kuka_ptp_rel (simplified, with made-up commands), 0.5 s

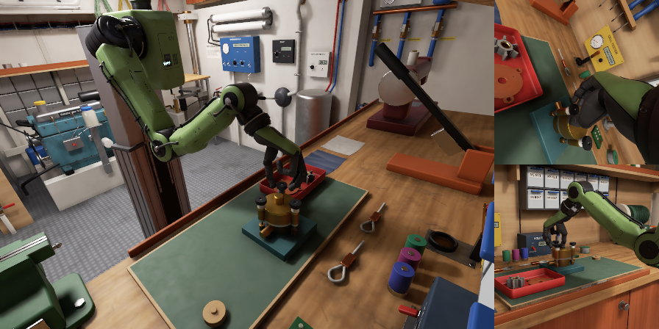R joints 29 7 98 -87 -20, 616 -237 1023, 7 -32 -95, 98 22 0, 28, tips 15 25 125, 24 68 125, 6 69 125, -10 40 66. Torso joints 802. Camera 772 -700 1347, -41 77 -48, 90 44 -6

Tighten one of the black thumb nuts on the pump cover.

PTP_REL {A1 0.03, A2 -0.03, A3 -0.05, A4 0.01, A5 -0.02}
GRIP(17.8)
SET_thumb({thumb_x 0.5, thumb_y 2.3, thumb_z -0.8})
SET_index({index_x 0.1, index_y -8.2, index_z 0.1})
SET_middle({middle_x 0.9, middle_y -6.7, middle_z 0.1})
